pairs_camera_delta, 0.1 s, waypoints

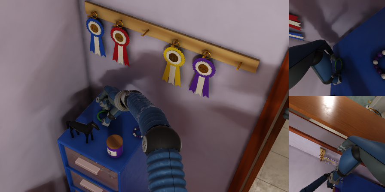R 549 112 1204, -97 -25 1, 19 -70 69, 154, tips 26 -17 196, 37 167 199, 7 168 200, -22 168 194. L -198 89 1607, -60 60 54, 10 72 -69, 33, tips 28 -34 183, 30 -113 182, 11 -71 103, -18 -68 91. Camera 2253, 3 -69 -72

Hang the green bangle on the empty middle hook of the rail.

R: position x=+0 y=+0 z=-1 rotation rx=+0.1 ry=+0.0 rz=+0.0 | L: position x=+6 y=-35 z=-39 rotation rx=+0.4 ry=+0.0 rz=+0.1 grip=-15 thumb thumb_x=+0 thumb_y=-7 thumb_z=-2 index index_x=+1 index_y=+6 index_z=-2 middle middle_x=+0 middle_y=+0 middle_z=+0 ring ring_x=-1 ring_y=-1 ring_z=-1
